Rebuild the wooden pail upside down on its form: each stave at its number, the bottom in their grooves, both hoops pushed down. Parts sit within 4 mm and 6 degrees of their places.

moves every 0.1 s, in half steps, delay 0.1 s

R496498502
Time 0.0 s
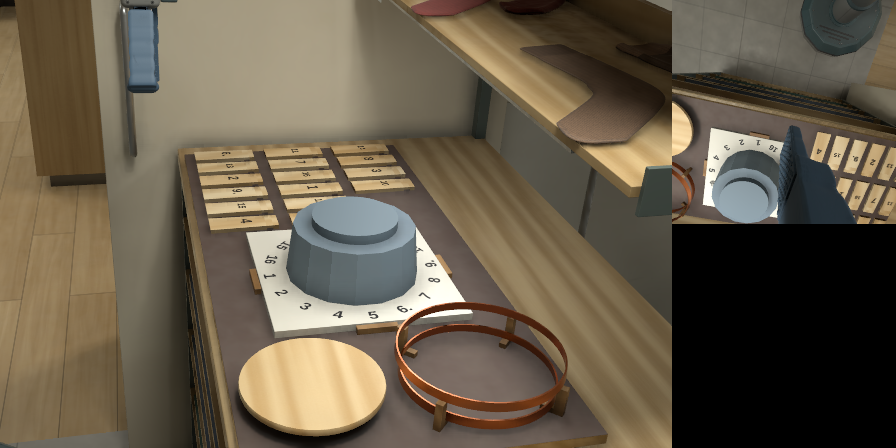C528 R441595531501600500485501599090e360487557

B503498500
B510493500
B521486500
B532480500
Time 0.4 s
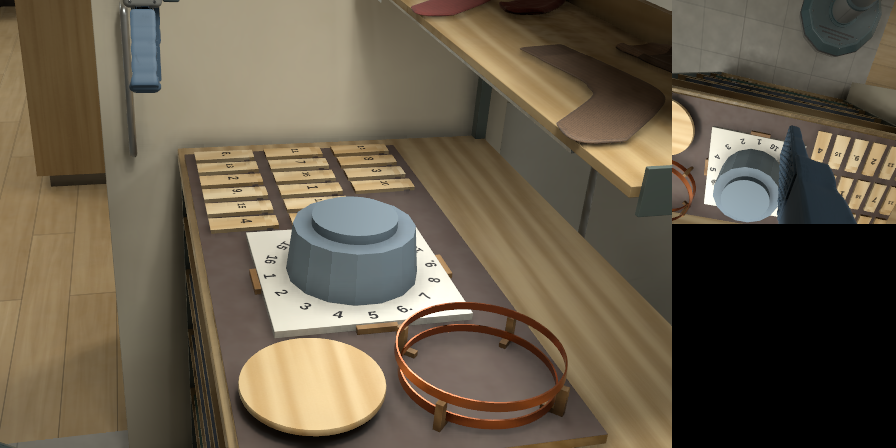C528 R443594530501600499485501599090e361487556

R504500498 B541474500
B549469500
B554465500
B557463500
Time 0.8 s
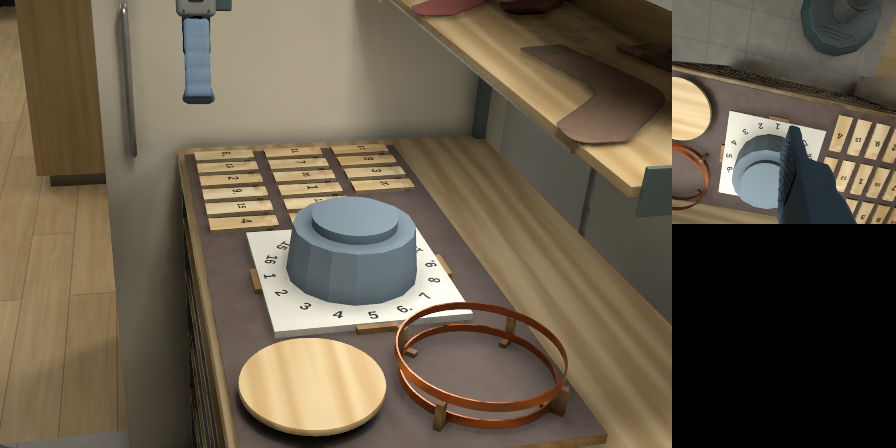C528 R463595522501600499485501599090e379487549

B558462500
B557463500
B554465499
B548469499
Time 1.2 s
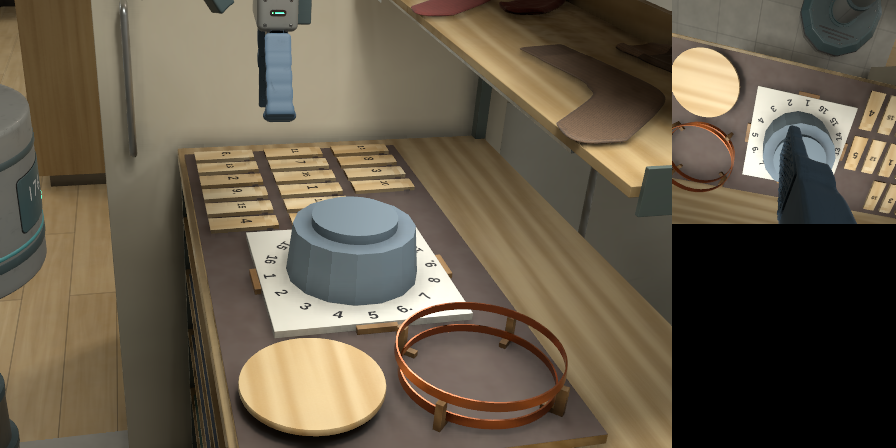C528 R488595510500600500485500599090e403487537

B540474500
B531480500
B521487500
B510494500
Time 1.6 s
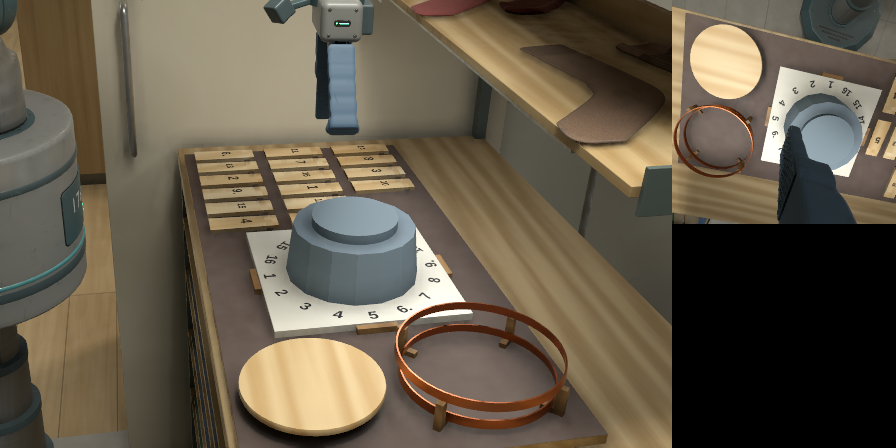C528 R505595502500600500485500599090e421486529

hold
hold
hold
hold
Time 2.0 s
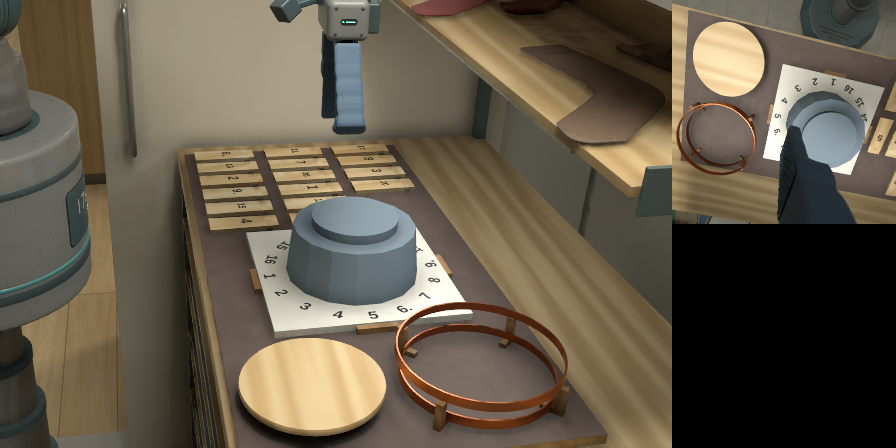C528 R505594502501600500485501599090e424486528

hold
hold
hold
R496498502
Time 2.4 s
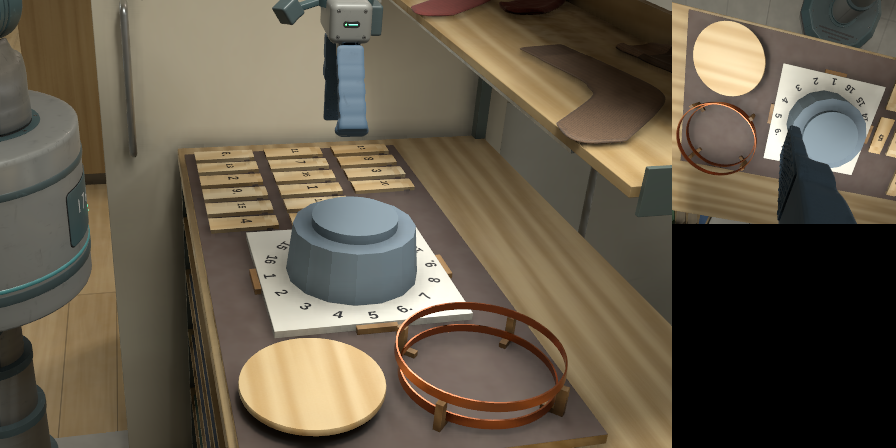C528 R506595502501600500485500599090e424487528

R498506501e506512500
R498520501e506526500
R497538503e506540500
R497550503e508548499
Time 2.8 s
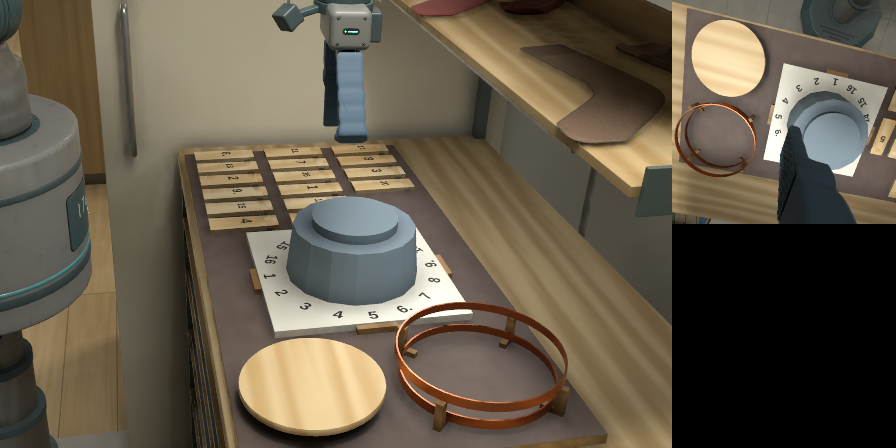C528 R506598502501600500485500599090e425489528

R497550503e506550500
R498546501e506550498
R496542502e504548498
R496542502e504548498
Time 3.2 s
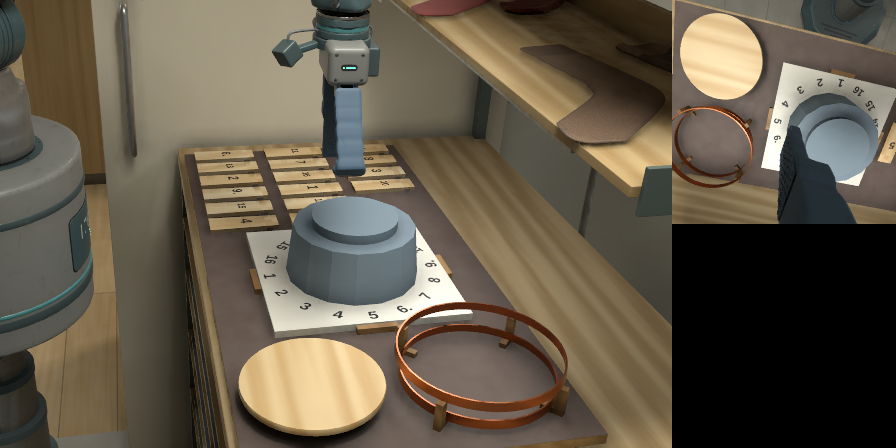C528 R506609502501600500485500599090e425498528

R496538502e502546499
R498528501e500544500
R498512501e500528500
hold
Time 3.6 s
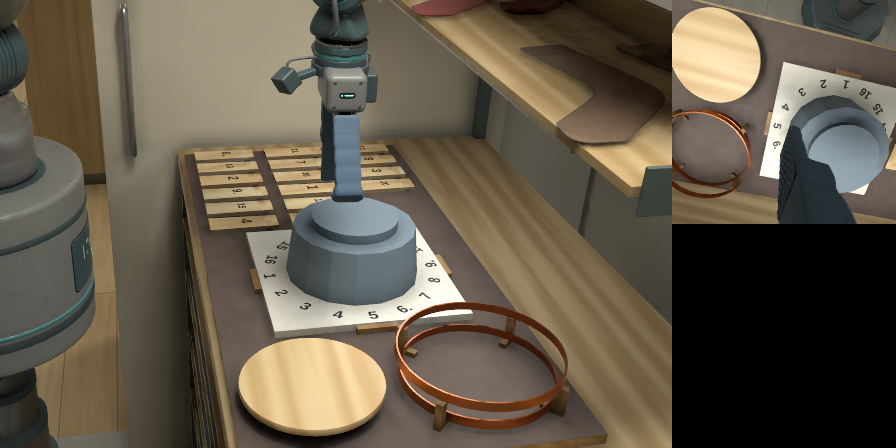C528 R506616502501600500485500599090e425507528

hold
hold
hold
hold
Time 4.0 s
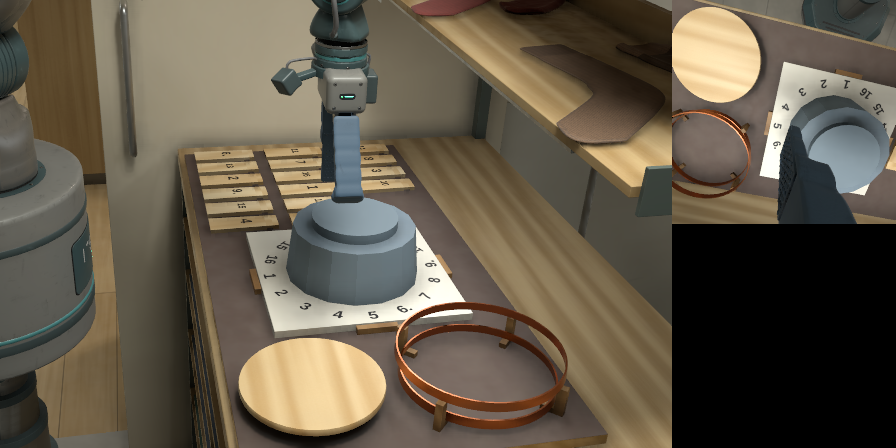C528 R506616502501600500485500599090e424508528

R502506530501500497460
R508514560503498497460
R514524590504498494460
R515532604503496492500
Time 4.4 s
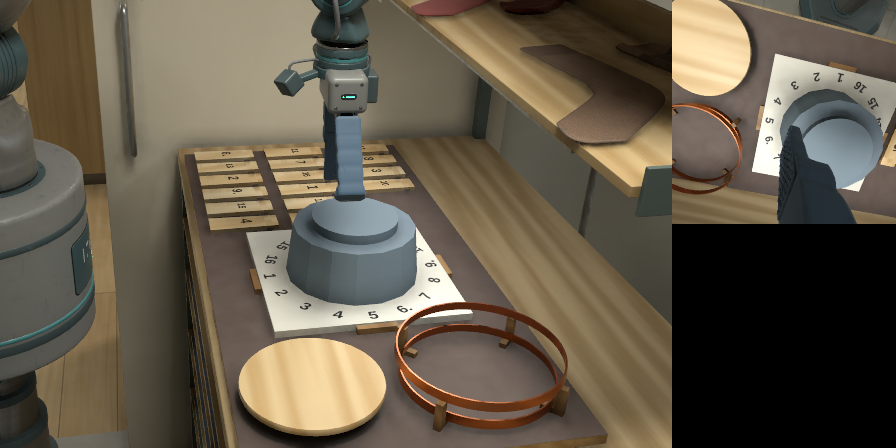C528 R507618509502600501484500599082e425508530

R517538612505496491477
R517538614507496491500
R520538611508498488500
R519538611507498486500
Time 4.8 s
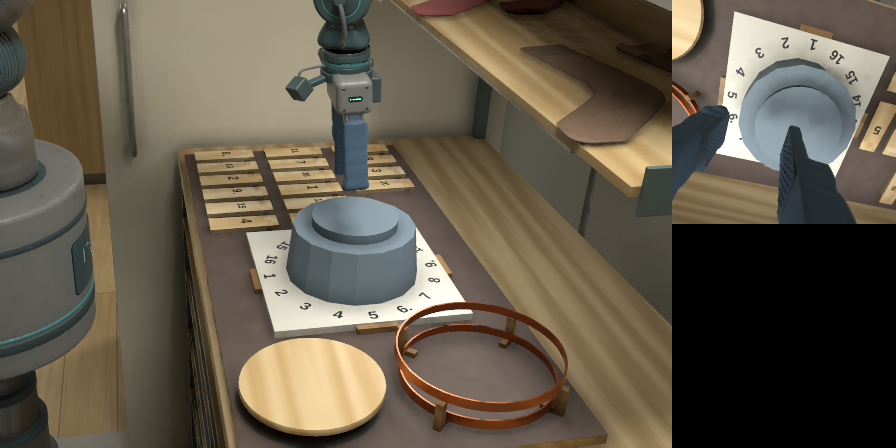C528 R512626531508600504482497598048e427508537

R521538613506498484500
R521540613508500484500
R521540613507500482500
R520540611507500482500
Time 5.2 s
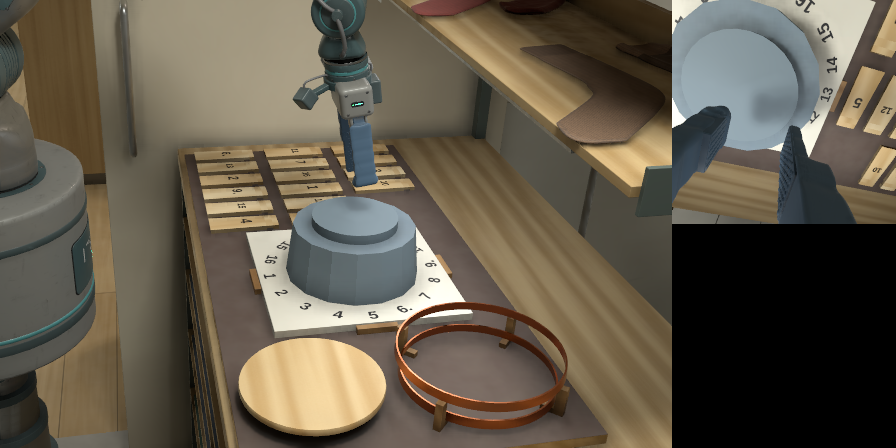C528 R516634554518598508481495598048e430510545

R521538613509500479500
R523538612509500479500
R522538610508500477500
R524538609510500476500
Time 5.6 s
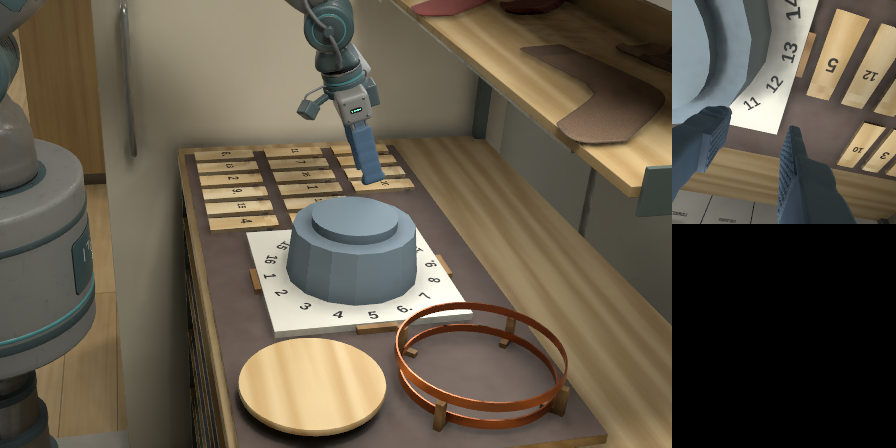C528 R521643577531594513480494598048e434514554

R524540609509502475500
R524540609509502475500
R526540613511500474500
R526538613510500472500
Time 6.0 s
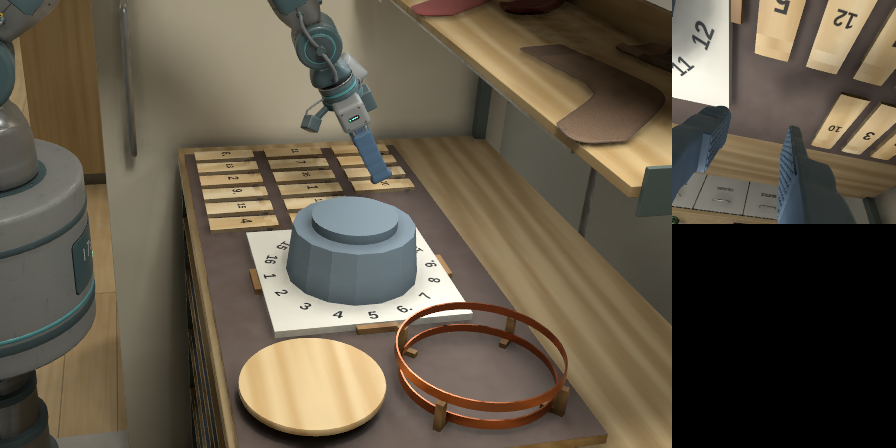C528 R526651599546587517479491597048e439520565

R526538613510500472500
R526536608508500473500
R520532585508500477500
R515526557506500482500
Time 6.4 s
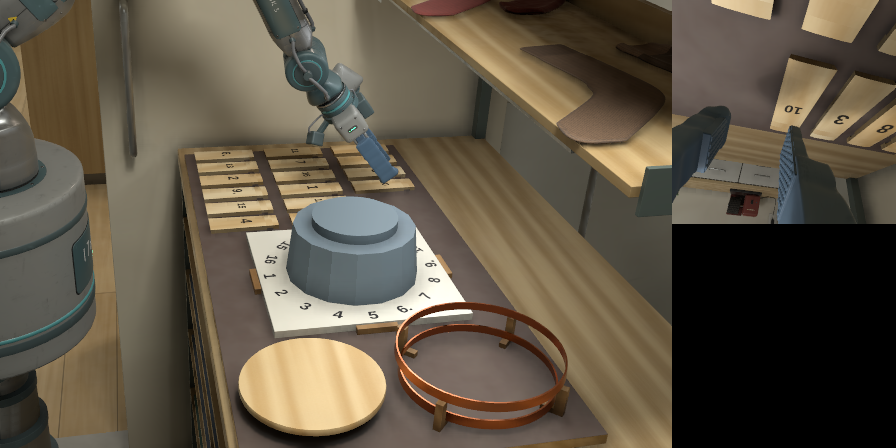C528 R532660621560577522477490597048e444530579

R507512527
hold
hold
hold
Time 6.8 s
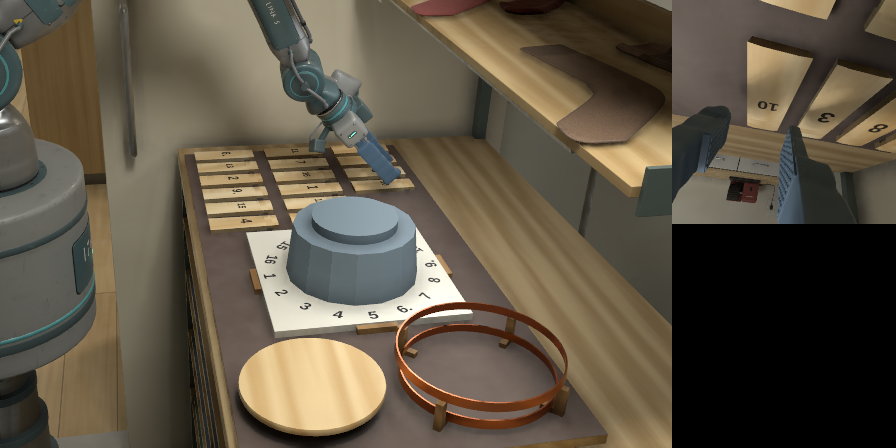C528 R533662626564573523477489597048e446535585

R499498498
hold
hold
R498496496
hold
hold
R498496496
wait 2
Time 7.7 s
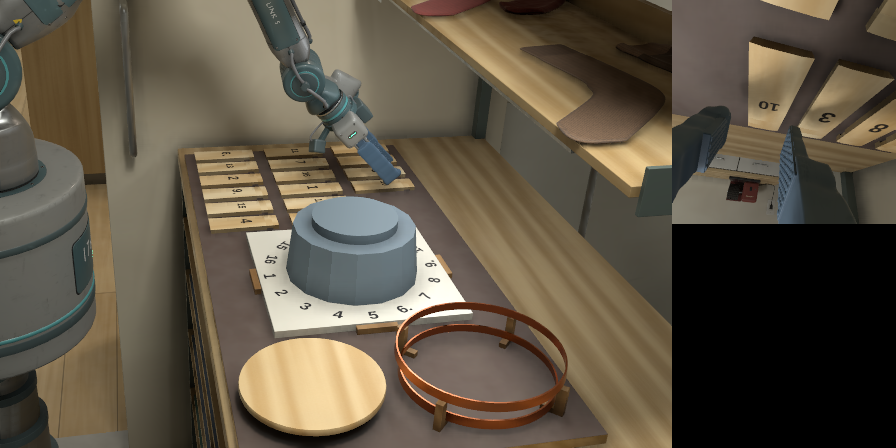C528 R533662626564573523477489597048e446535585

R496512502502500499500
R495524504504500498500
R497530503
R499524498
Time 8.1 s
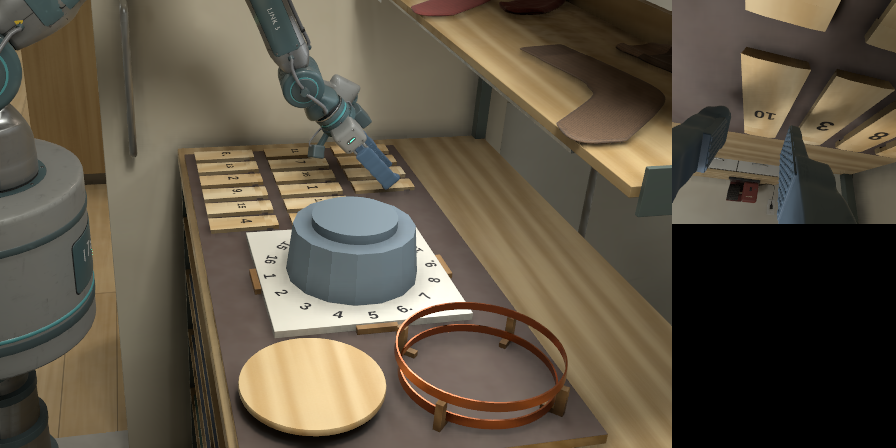C528 R533666627565572524477488597048e447537585

R500516494
R500510494
hold
R498504496
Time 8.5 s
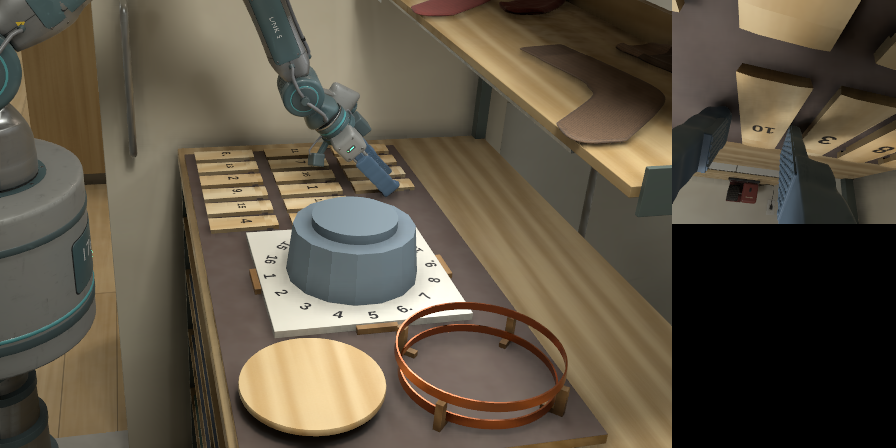C528 R533669626565572524477488597048e449540586

hold
R497504497503500501480
hold
hold
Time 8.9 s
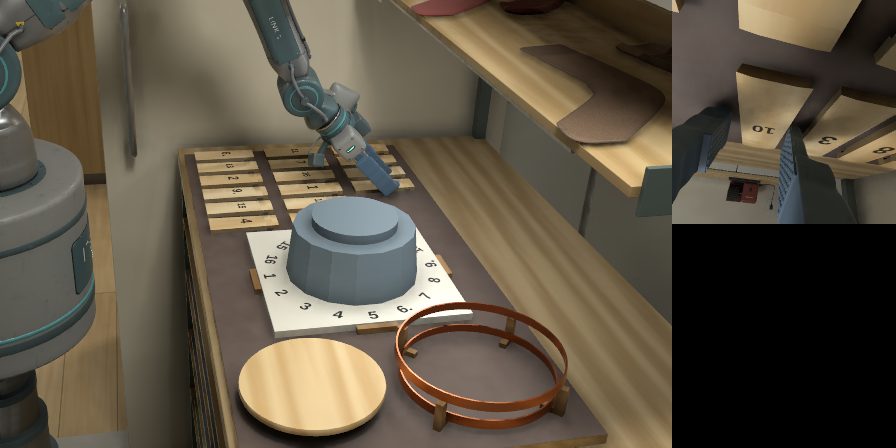C528 R533669626565572524477488597048e449540586

R497504499
hold
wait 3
R498492501
R498482501500502500500
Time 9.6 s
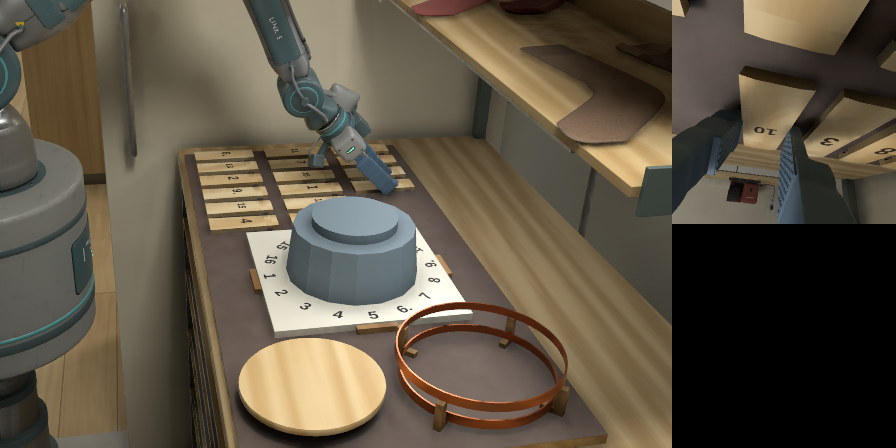C528 R533669626565572524477488597038e449540586

R500476496502512499500
R500474489502524499500
R503478486502534499500
R504480483503538501500
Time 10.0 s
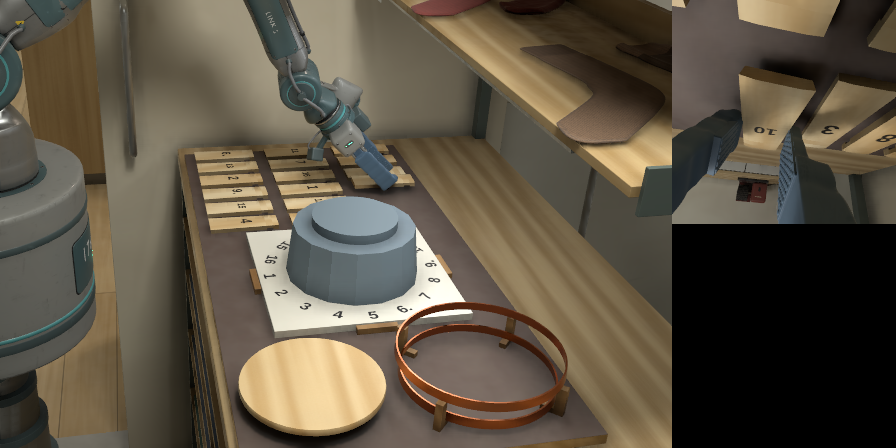C528 R533666625567572520485487598038e447538587

R505486481503540501500
R505486481502540499500
R503490481500540500500
R501492482500540500500
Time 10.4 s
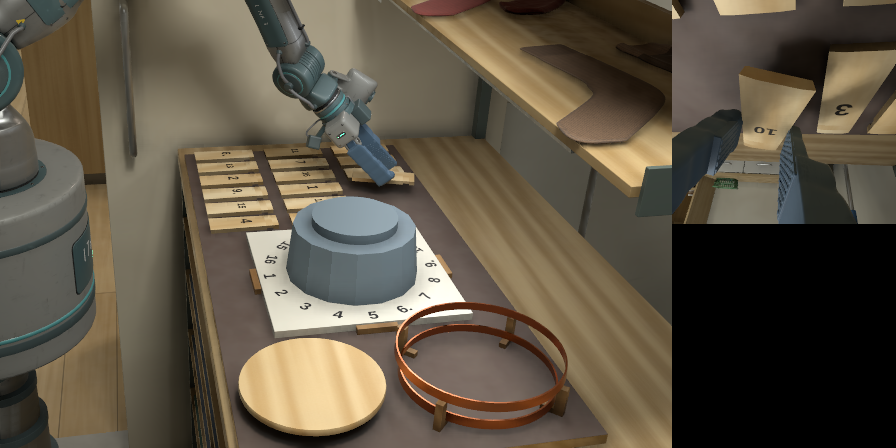C528 R535663622569572503512485598038e445538590

R499494483501540502500
R499494483501542502500
R499494483501540502500
R499496483500540500500
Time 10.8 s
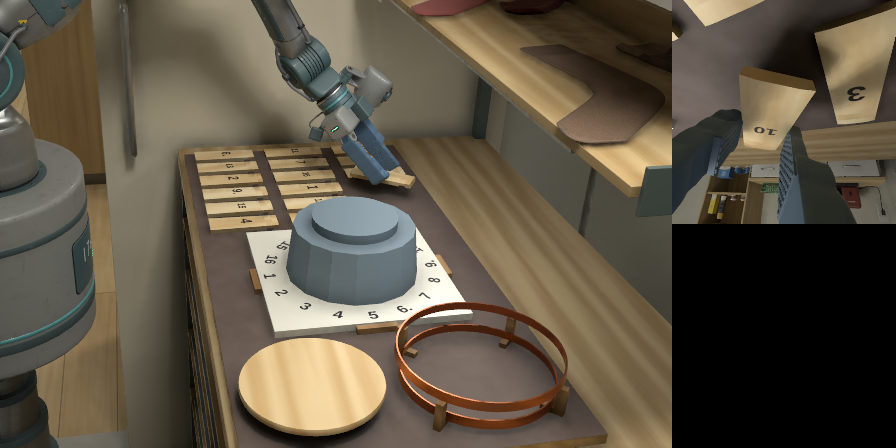C528 R535662619567573484539485591038e444540594

R499496483500540500500
R500496485500540500500
R500496485498540501500
R499496483498540501500
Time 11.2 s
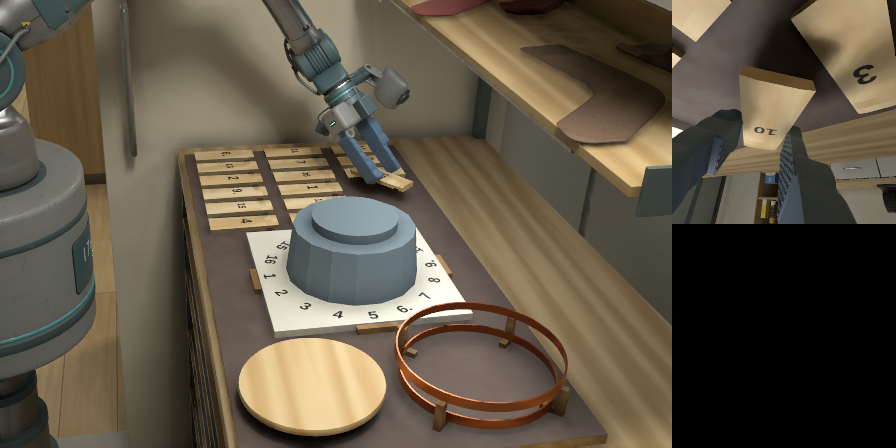C528 R535662616559573466563485577038e445545598

R500496480498540501500
R500496480498540501500
R502496480497540499500
R501498478497538499500
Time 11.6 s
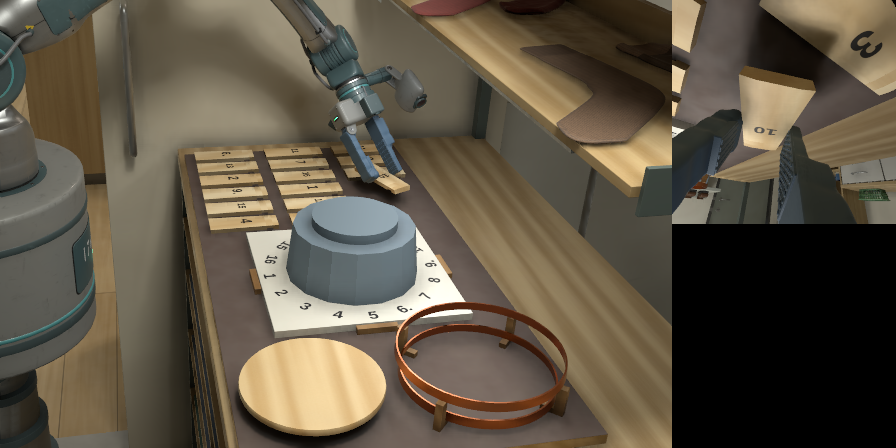C528 R536662613546574450582487556038e448552600

R503500475497538499500
R505500476498538501500
R505502481498532501500
R503502486497522499500
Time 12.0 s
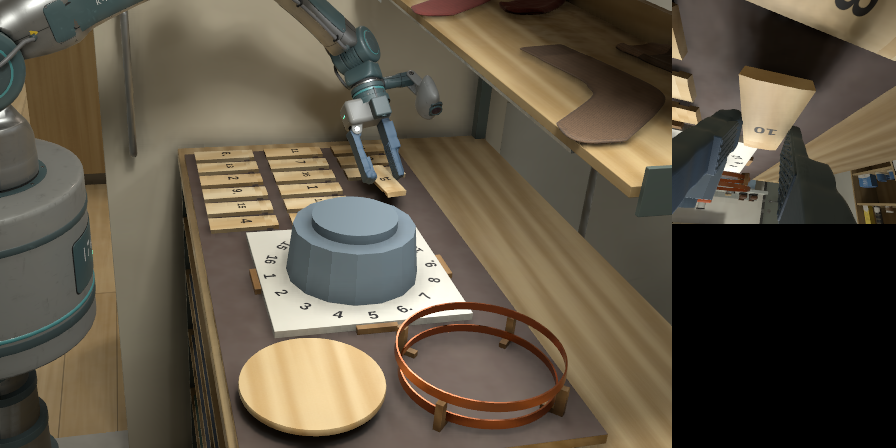C528 R536662609531573439594488532038e452562601

R499500492499510498500
hold
R497496497
R497498497500500500500
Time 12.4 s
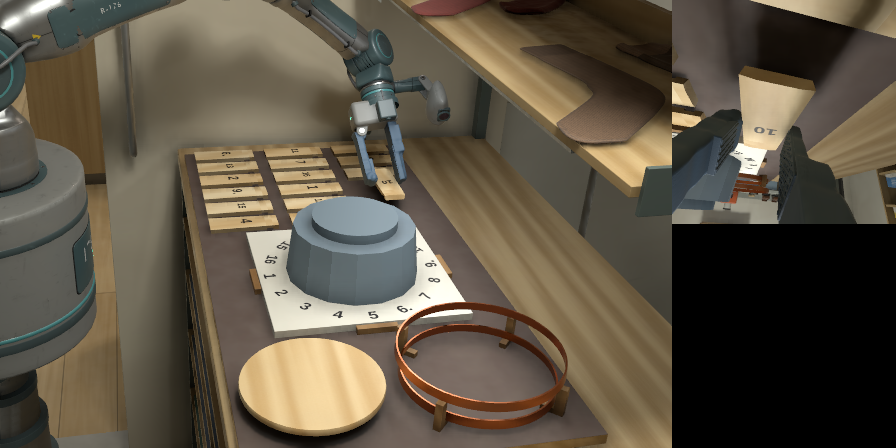C528 R537663607524572435597488522038e454567601

hold
R497506499
R495524498
R492534497
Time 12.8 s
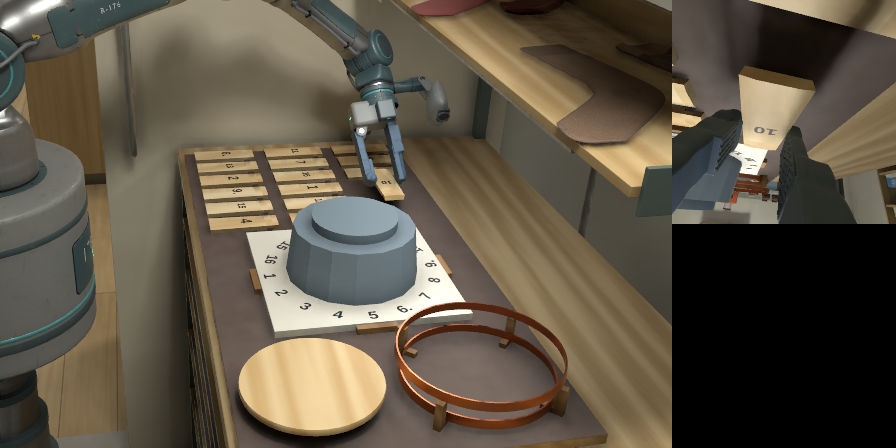C528 R537663607524572435597488522038e454567601

R494528496
R497512497
R499502498
R499500498502500499511
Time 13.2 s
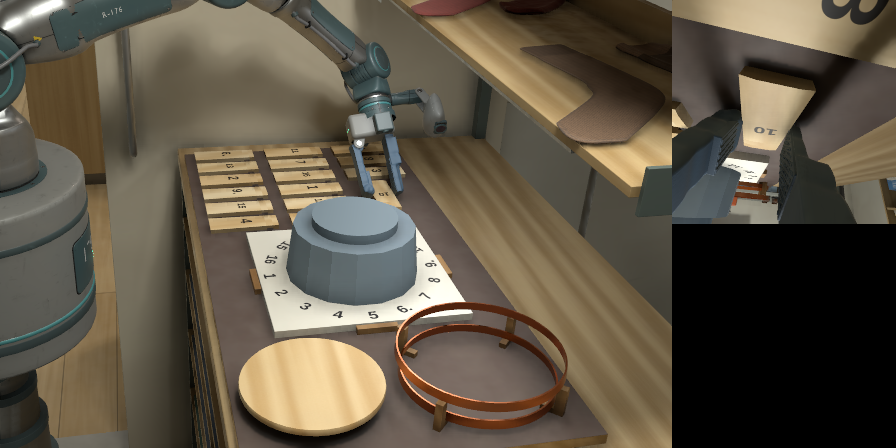C528 R536669607524572435597488523038e455571602

hold
R497500497
hold
hold
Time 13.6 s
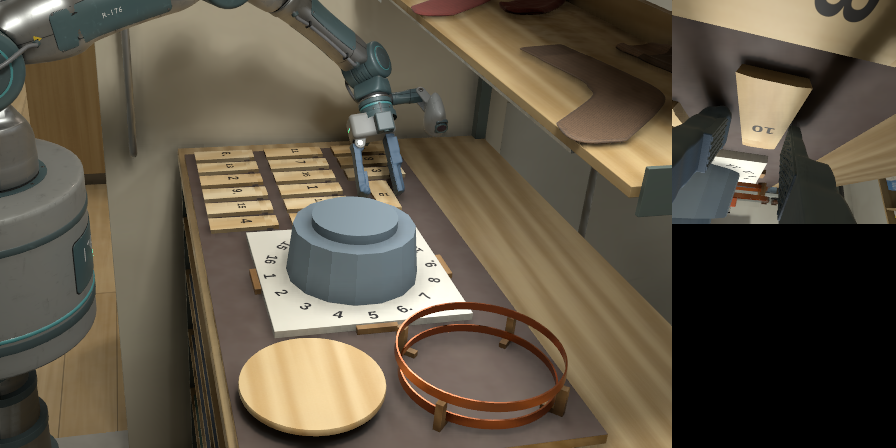C528 R536669607524573436597488522048e455571601

R498500496
R501500497
hold
hold
